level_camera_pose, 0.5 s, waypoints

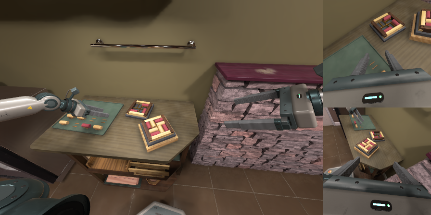R 264 269 285, -58 65 50, 60 -8 80, 128. L -366 474 492, 46 73 50, 75 -3 -66, 62. Base. Camera 1367, 0 66 75, 100 0 0
R566567321442565550560492580128 L408619373546573550575497434062 B500500500

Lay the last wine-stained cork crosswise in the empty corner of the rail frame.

L381622363515576563597499477062
